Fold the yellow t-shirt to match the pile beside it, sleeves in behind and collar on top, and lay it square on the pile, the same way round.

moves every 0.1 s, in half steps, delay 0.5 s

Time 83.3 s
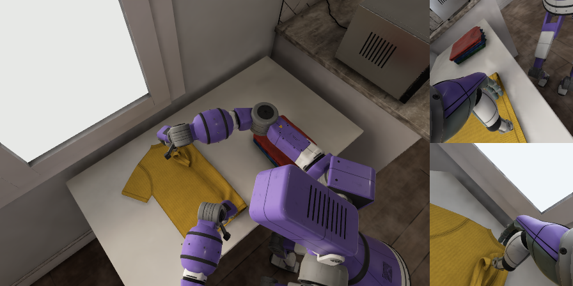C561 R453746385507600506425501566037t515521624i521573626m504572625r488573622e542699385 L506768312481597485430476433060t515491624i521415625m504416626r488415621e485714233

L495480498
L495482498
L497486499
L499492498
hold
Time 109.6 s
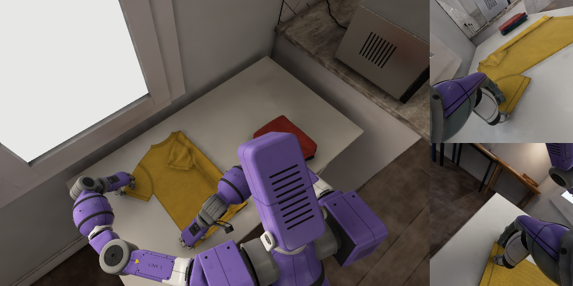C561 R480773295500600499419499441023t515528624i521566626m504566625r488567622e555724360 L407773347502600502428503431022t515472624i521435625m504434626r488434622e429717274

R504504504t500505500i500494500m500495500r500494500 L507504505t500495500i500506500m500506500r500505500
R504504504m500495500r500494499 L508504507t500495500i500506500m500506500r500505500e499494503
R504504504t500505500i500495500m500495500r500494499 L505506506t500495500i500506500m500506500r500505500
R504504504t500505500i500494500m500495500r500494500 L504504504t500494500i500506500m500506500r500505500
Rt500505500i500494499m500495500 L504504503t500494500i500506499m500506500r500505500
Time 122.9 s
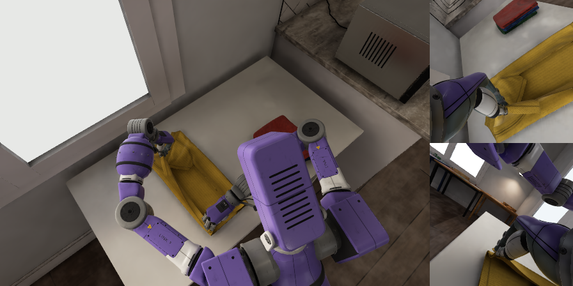C561 R496766307466590472427457447000t514542625i522547625m509553627r488547622e586707373 L446752379475595480429468437000t515462625i521448626m505450625r487453622e440704304

R507506505496500504500e507498501 L522524518498500505500
R507506505496500504500e512506501 L522524518498500505500
R507506505496500504500e512508501 L521524516497500504500
R506508504496500504500e509510500 L519524515497500504500
R505506502497500504500e509510500 L517520516497500504500
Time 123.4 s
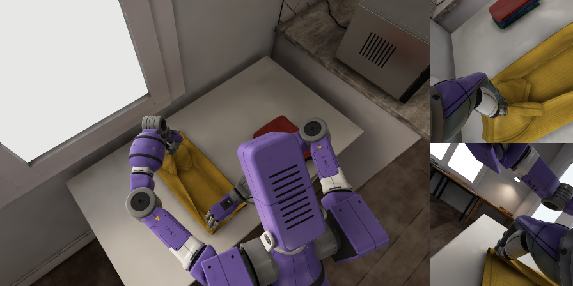C561 R498768309461586468430449450000t514542625i522547625m509553627r488547622e588706373 L453759384471593476430462439000t515462625i521448626m505450625r487453622e446706311

R504506504497500504500e509508500 L516516514497500504500
R504504504497500504500e506508499 L513514509
Re506506499 L507510505499500503500
L504506503
hold
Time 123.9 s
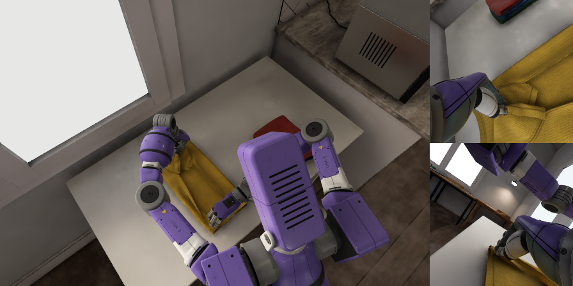C561 R499770310457583465432445452000t514542625i522547625m509553627r488547622e591708373 L458765389467591474432458440000t515462625i521448626m505450625r487453622e452708317

L500500500
hold
hold
hold
hold
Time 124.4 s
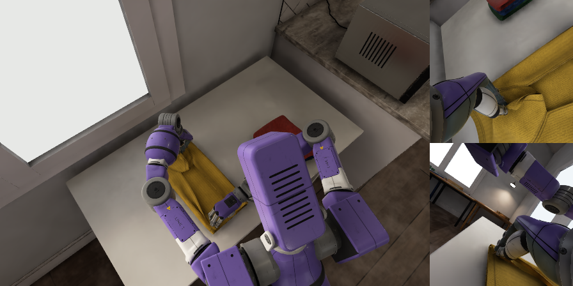C561 R500770311456582464433443453000t514542625i522547625m509553627r488547622e592709373 L460768390466590472433456440000t515462625i521448626m505450625r487453622e455709319

hold
L503502501
L504504504498500501500
R500502500 L507506505497500504500
Re504514498 L507506505497500504500
R499502498 L506506504
R500500500498500501500 L504504504499500503500
R500500500
hold
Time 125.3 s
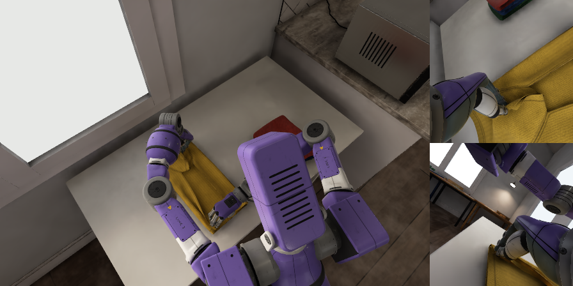C561 R500770311456582464433443452000t514542625i522547625m509553627r488547622e592709373 L461768391465589471433455441000t515462625i521448626m505450625r487453622e456709320

hold
hold
hold
R500498500t505529486i497486493m496488493r499503500 Lt504468485i498518492m500506496r500497500
R500496500t502508495i499503500m496501497r499511501 L500498500t502489494i500501498m499494499r499489501
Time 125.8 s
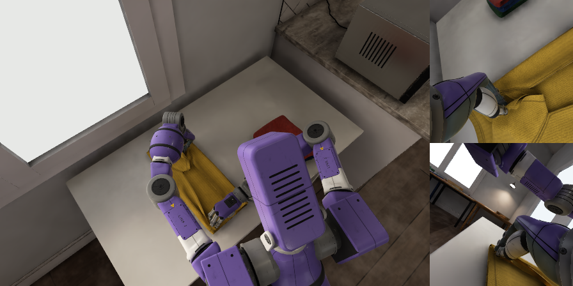C561 R499770310456582463433443453000t514542625i522547625m509553627r488547622e593711373 L462769392463588471434453441000t515462625i521448626m505450625r487453622e458709321

R500494500t502485500i500522503m497517499r499522502 L500496500t500513499i499484501m499482501r499478502
R500492500t503475501i501528501m500521499r500521500 L500496500t499523500i500477500m499480501r500478500
R498490501t503473501i499524499m500518499r501514499 L500494500t499525501i499479499m500484500r501486499
R498490501t501486500i499511498m500509499r501509499 L500492500t500512500m500490500r501491499
R500490500t500496500r501506499 L500492500i499496499m500495500r500494499
R500490500502500499500t500501500r500504500 L500494500
R500490500504500498500 L500492500501500497500t500499500
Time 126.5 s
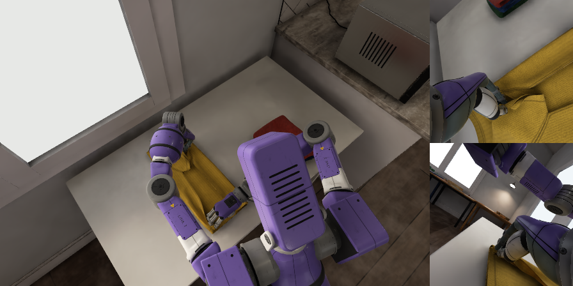C561 R500769310456582463433443453011t514536624i522560627m504563626r486563623e593710373 L462769392463588471434453441012t516466624i521439626m504437625r486437623e458709321

R500488500504500496500 L503488501504500494500
R500484500506500490500 L503484501506500490500
R500480500508500489500 L501482502508500489500
R500480500508500489500 L501480502510500488500
R499480503508500489500 L501480502510500488500
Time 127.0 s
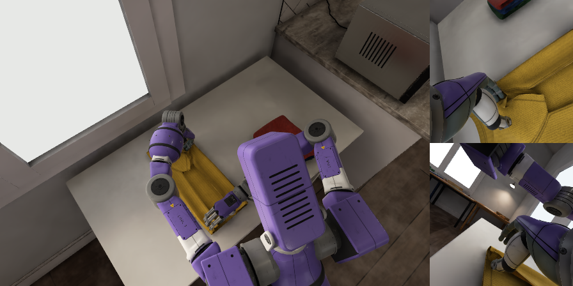C561 R499767311456582464433443452045t515517625i521577625m504577625r488577622e593708373 L462767392464588471434453441045t515483624i521423625m504424625r487423621e457708321

R499482503508500489500 L500484500506500490500
R500486500507500492500 L500488500505500493500
hold
L500498500
L500500500
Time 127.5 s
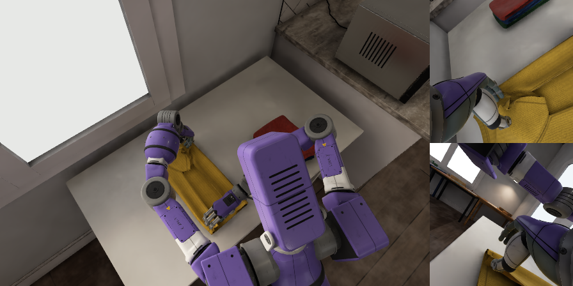C561 R500762311463588470428452449044t516517624i521577625m504577625r487577622e589696373 L463762393472593477430464438044t515483624i521423625m504424625r487423621e453708318

hold
hold
R500500500503502496500 L496500496
R499498498505504493500 L491500491502500499500
R497498495507506488500 L484500486501500497500
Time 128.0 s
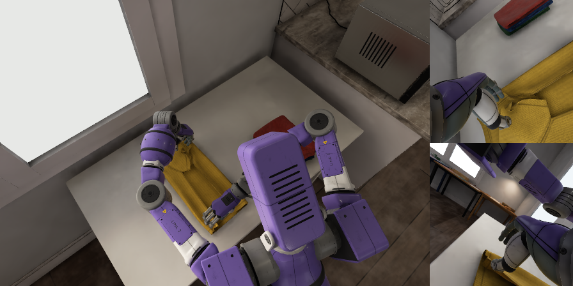C561 R500760311467591474426458447044t516517624i521577625m504577625r487577622e588691372 L463760393476595480429469437044t515483624i521423625m504424625r487423621e451708316

R496500496510508484500 L479500481501500497500e479494481
R496500496513510482500 L478502478
R497500495514510479500 L478502478501500497500
R497502495514510479500 L479502479503500496500
R496504496514512479500 L479502481
R496502496516512479500 L483502484501500497500
R498504496516512479500 L486502485501500497500
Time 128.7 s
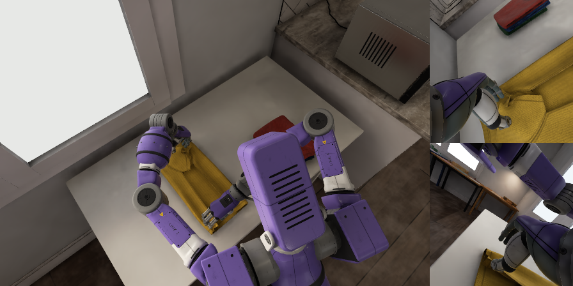C561 R499760311475595481420469449044t516517624i521577625m504577625r487577622e584689371 L459760389477596481428470437044t515483624i521423625m504424625r487423621e447707312

R496504497514512479500 L487504487501500497500
R496504497514510479500 L491504491503500496500
R496506497514510479500e456488479 L495504494
R497508495513510482500 L496504496502500499500
R499510498508506489500 L500508500
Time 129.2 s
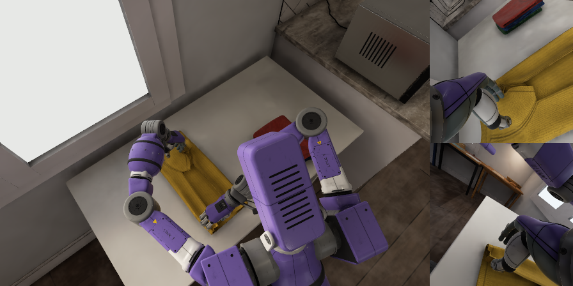C561 R499761310494600497411493455044t516517624i521577625m504577625r487577622e573681367 L454761384479596483428473437044t515483624i521423625m504424625r487423621e442708306

R500514500 L501514502
R503520501 L503520501
R503522501 L503522501
R503518501 L504518503
R505514502 L504512503
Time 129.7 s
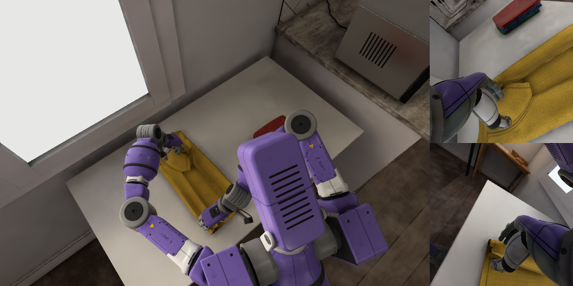C561 R499763310511599509408514464044t516517624i521577625m504577625r487577622e563677362 L452762382481597485427476436044t515483624i521423625m504424625r487423621e440710303

R509510505 L504508504
R510506506 L508504507
R512504507 L511502508
R513502509 L512502510
R516502510 L514502511
